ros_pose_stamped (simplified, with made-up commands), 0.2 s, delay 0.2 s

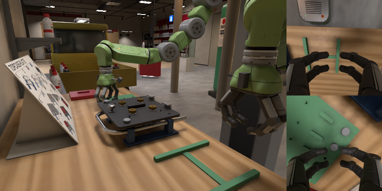R 584 -304 19, 0 0 -100, 81 59 0, 28, tips 18 -22 130, 18 22 130, -18 22 131, -18 -22 130. L 433 310 113, 0 0 -100, -1 100 0, 24, tips 18 20 131, 18 -20 131, -18 -20 131, -18 20 130. Base. Camera 818 536 302, -44 -85 -28, -89 46 0
right_pose: {position: {x: 0.5840, y: -0.3041, z: 0.0191}, orientation: {x: -0.453, y: -0.892, z: -0.001, w: 0.001}}
right_gripper: {position: 0.0282}
right_thumb: {thumb_x: 0.0184, thumb_y: -0.0222, thumb_z: 0.1304}
right_index: {index_x: 0.0184, index_y: 0.0219, index_z: 0.1305}
right_middle: {middle_x: -0.0184, middle_y: 0.0217, middle_z: 0.1307}
right_ring: {ring_x: -0.0184, ring_y: -0.0217, ring_z: 0.1303}
left_pose: {position: {x: 0.4326, y: 0.3101, z: 0.1128}, orientation: {x: -0.005, y: 1.000, z: 0.001, w: 0.000}}
left_gripper: {position: 0.0242}
left_thumb: {thumb_x: 0.0184, thumb_y: 0.0200, thumb_z: 0.1306}
left_index: {index_x: 0.0184, index_y: -0.0202, index_z: 0.1307}
left_middle: {middle_x: -0.0184, middle_y: -0.0200, middle_z: 0.1306}
left_ring: {ring_x: -0.0184, ring_y: 0.0204, ring_z: 0.1303}
base: {forward: 0.0000, left: 0.0000, turn_left: 0.000}

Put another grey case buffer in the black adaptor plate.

right_pose: {position: {x: 0.5845, y: -0.3037, z: 0.0068}, orientation: {x: -0.453, y: -0.892, z: -0.001, w: 0.001}}
right_gripper: {position: 0.0281}
right_index: {index_x: 0.0184, index_y: 0.0221, index_z: 0.1304}
right_middle: {middle_x: -0.0184, middle_y: 0.0216, middle_z: 0.1300}
right_ring: {ring_x: -0.0184, ring_y: -0.0225, ring_z: 0.1301}
left_pose: {position: {x: 0.4328, y: 0.3101, z: 0.1127}, orientation: {x: -0.005, y: 1.000, z: 0.001, w: 0.000}}
left_gripper: {position: 0.0243}
left_thumb: {thumb_x: 0.0184, thumb_y: 0.0208, thumb_z: 0.1301}
left_index: {index_x: 0.0184, index_y: -0.0204, index_z: 0.1309}
left_middle: {middle_x: -0.0184, middle_y: -0.0207, middle_z: 0.1305}
left_ring: {ring_x: -0.0184, ring_y: 0.0210, ring_z: 0.1304}
base: {forward: -0.0001, left: 0.0000, turn_left: 0.000}
